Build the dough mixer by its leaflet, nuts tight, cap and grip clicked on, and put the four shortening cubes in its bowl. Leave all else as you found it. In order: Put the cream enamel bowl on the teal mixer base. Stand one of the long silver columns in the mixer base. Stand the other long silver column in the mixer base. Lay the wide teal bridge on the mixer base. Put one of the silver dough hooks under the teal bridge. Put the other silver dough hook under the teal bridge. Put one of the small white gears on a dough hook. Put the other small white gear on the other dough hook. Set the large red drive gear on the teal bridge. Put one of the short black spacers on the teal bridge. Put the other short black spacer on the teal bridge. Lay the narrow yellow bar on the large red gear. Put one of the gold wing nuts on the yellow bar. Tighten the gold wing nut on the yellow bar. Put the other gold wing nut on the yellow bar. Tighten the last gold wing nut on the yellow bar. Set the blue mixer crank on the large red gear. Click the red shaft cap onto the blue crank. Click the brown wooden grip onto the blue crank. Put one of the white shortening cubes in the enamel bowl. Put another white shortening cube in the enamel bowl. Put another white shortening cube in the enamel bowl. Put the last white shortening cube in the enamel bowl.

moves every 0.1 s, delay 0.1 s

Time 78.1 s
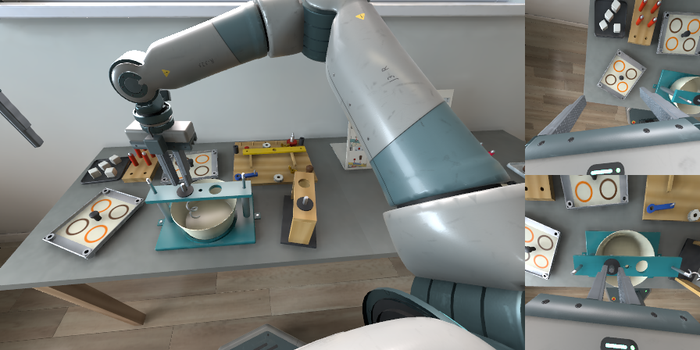C544 R452589340500600500600500496024e535503347 L357564337500600500593500537128e357513254 E478544

R546467494500493500500e544481499
R557474493500492500500e555486501
R564481493500492500500e561492502
R567485492499492500500e563496501
R568489492499492499500e565499499
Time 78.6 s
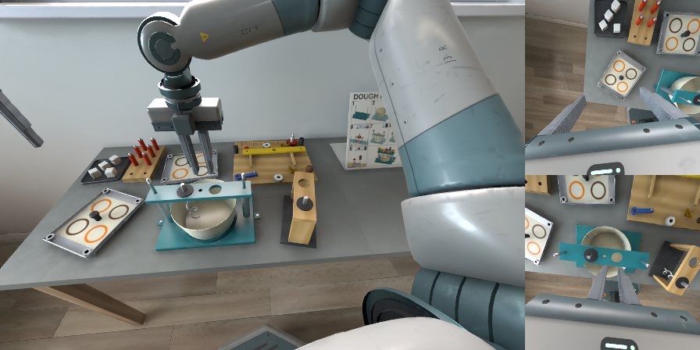C544 R474579337499600501600501507024e558496347 L357564337500600500593500537128e357513254 E478544

R569491492499492499500e565502497
R569493492500492499500e566506495
R569494492500492499500e567509492
R570497492500492499500e567513490
R570501491500492499500e568517487
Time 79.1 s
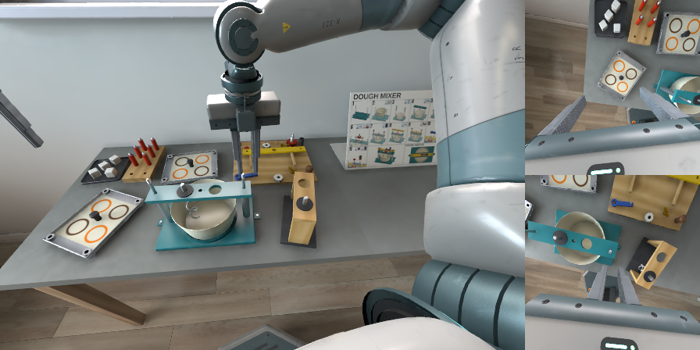C544 R502576334499600500598501519024e586498344 L357564337500600500593500537128e357513254 E478544

R569506491500492499500e567522486
R567511492499491499500e565526484
R562519493499492499500e560531484
R554527493499492499500e552533486
R539533494500494499500
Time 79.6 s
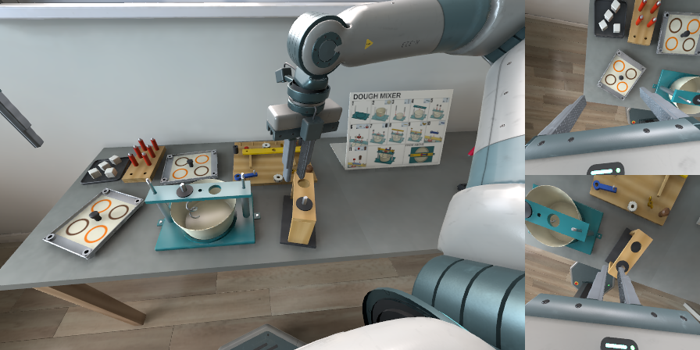C544 R528581331499600500595501530024e613509337 L357564338500600500593500537128e357513254 E478544

R524535496500495499500
R511530498
R504522499
R501512499
hold
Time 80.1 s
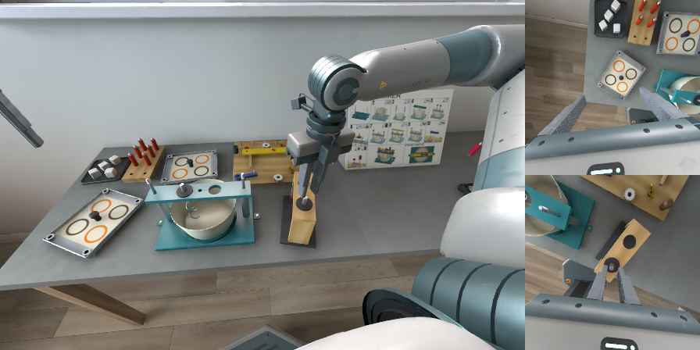C544 R534593330500600500594500535024e619517337 L357564338500600500593500537128e357513254 E478544

hold
hold
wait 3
R499499499
hold
hold
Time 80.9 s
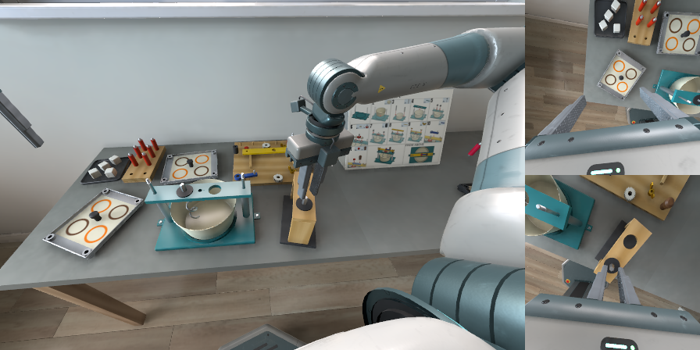C544 R534593330500600500594500535024e618517337 L357564338500600500593500537128e357513254 E478544

hold
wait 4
R500505499500499500500
R500510499
R501518499e498507504
R501522499
